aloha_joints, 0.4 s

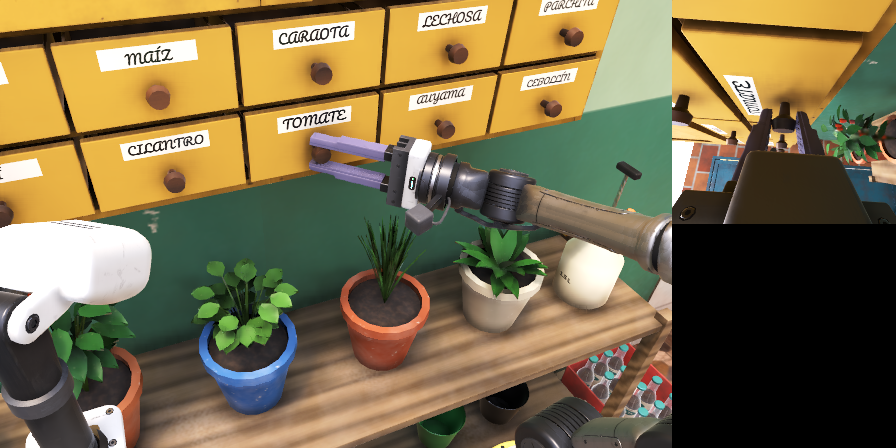R joints -8 -37 31 115 113 44 -27, 341 201 1296, 68 74 2, 0 4 -100, 25. Camera -232 421 1662, 72 -31 -62, -38 -93 2
[-0.136, -0.650, 0.540, 2.000, 1.964, 0.763, -0.475, 0.31]

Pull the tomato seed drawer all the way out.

[-0.144, -0.695, 0.529, 2.038, 1.954, 0.747, -0.456, 0.00]
